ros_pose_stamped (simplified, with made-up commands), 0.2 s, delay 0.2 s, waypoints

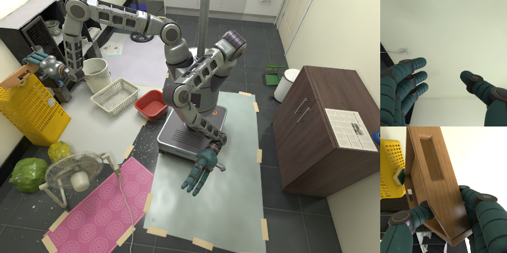R 375 -1083 920, 3 -100 2, 0 2 100, 6, tips 0 -18 231, 37 16 236, 0 16 235, -37 16 235. L 744 206 747, 98 -21 1, -1 1 100, 84, tips 0 57 232, 37 -55 235, 0 -55 235, -37 -55 235. Camera 1103 293 1772, -57 -17 -81, -33 94 3
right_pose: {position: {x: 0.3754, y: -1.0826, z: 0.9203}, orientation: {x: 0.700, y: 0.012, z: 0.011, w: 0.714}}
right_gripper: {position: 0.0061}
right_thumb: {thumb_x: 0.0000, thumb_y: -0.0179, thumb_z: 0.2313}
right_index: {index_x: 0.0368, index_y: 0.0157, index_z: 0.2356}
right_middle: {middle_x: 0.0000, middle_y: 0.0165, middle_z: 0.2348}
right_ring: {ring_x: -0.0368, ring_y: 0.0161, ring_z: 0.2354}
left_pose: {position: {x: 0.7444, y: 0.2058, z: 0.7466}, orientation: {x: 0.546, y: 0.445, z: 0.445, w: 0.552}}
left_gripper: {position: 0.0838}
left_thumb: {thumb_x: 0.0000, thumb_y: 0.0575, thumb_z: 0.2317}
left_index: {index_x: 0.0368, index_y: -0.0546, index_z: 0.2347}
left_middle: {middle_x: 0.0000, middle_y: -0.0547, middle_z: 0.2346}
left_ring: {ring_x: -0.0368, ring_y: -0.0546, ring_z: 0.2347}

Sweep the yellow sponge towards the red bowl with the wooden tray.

right_pose: {position: {x: 0.3505, y: -0.9989, z: 0.9235}, orientation: {x: 0.694, y: 0.005, z: 0.006, w: 0.720}}
right_gripper: {position: 0.0000}
right_thumb: {thumb_x: 0.0000, thumb_y: 0.0019, thumb_z: 0.2238}
right_index: {index_x: 0.0369, index_y: 0.0022, index_z: 0.2296}
right_middle: {middle_x: 0.0000, middle_y: 0.0038, middle_z: 0.2292}
right_ring: {ring_x: -0.0369, ring_y: 0.0036, ring_z: 0.2299}
left_pose: {position: {x: 0.7450, y: 0.2059, z: 0.7460}, orientation: {x: 0.546, y: 0.445, z: 0.445, w: 0.552}}
left_gripper: {position: 0.0846}
left_thumb: {thumb_x: 0.0000, thumb_y: 0.0580, thumb_z: 0.2318}
left_index: {index_x: 0.0369, index_y: -0.0553, index_z: 0.2348}
left_middle: {middle_x: 0.0000, middle_y: -0.0550, middle_z: 0.2346}
left_ring: {ring_x: -0.0369, ring_y: -0.0549, ring_z: 0.2348}
